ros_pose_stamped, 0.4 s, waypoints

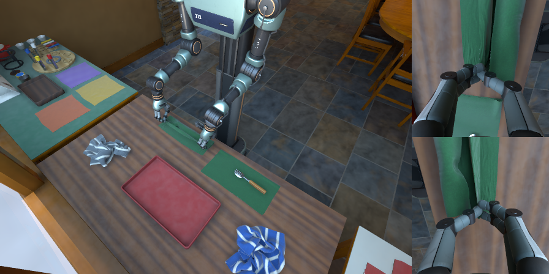R 383 -157 822, 11 16 -98, 99 -1 11, 0, tips 0 -5 142, 12 4 144, -12 6 145. L 383 152 822, 10 -18 -98, -99 1 -11, 0, tips 0 3 143, 12 -1 143, -12 -6 145. Base. Camera 897 564 1724, -49 -38 -78, -61 79 0
right_pose: {position: {x: 0.3829, y: -0.1568, z: 0.8222}, orientation: {x: -0.703, y: -0.705, z: -0.094, w: 0.019}}
right_gripper: {position: 0.0000}
right_thumb: {thumb_x: 0.0000, thumb_y: -0.0051, thumb_z: 0.1423}
right_index: {index_x: 0.0115, index_y: 0.0040, index_z: 0.1442}
right_middle: {middle_x: -0.0115, middle_y: 0.0064, middle_z: 0.1448}
left_pose: {position: {x: 0.3829, y: 0.1518, z: 0.8222}, orientation: {x: 0.697, y: -0.709, z: 0.100, w: 0.025}}
left_gripper: {position: 0.0000}
left_thumb: {thumb_x: 0.0000, thumb_y: 0.0028, thumb_z: 0.1432}
left_index: {index_x: 0.0115, index_y: -0.0007, index_z: 0.1433}
left_middle: {middle_x: -0.0115, middle_y: -0.0064, middle_z: 0.1454}
base: {forward: 0.0000, left: 0.0000, turn_left: 0.000}

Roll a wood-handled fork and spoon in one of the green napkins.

right_pose: {position: {x: 0.3724, y: -0.1564, z: 0.8274}, orientation: {x: -0.698, y: -0.703, z: -0.133, w: -0.003}}
right_thumb: {thumb_x: 0.0000, thumb_y: 0.0079, thumb_z: 0.1352}
right_index: {index_x: 0.0115, index_y: -0.0060, index_z: 0.1392}
right_middle: {middle_x: -0.0115, middle_y: -0.0061, middle_z: 0.1388}
left_pose: {position: {x: 0.3719, y: 0.1521, z: 0.8287}, orientation: {x: 0.689, y: -0.711, z: 0.140, w: 0.006}}
left_thumb: {thumb_x: 0.0000, thumb_y: -0.0114, thumb_z: 0.1348}
left_index: {index_x: 0.0115, index_y: 0.0068, index_z: 0.1396}
left_middle: {middle_x: -0.0115, middle_y: 0.0071, middle_z: 0.1389}
